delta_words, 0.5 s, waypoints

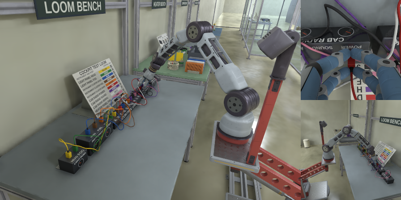R -36 591 1441, -45 88 15, -33 0 -94, 0, tips 18 -7 146, 18 7 146, -18 10 146, -18 -9 147. Base. Camera 679, 2 44 90, 100 -4 0

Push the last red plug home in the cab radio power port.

R up 1 tipaway 0 open 8t500496500i500504500m500502500r500497500 B500500500
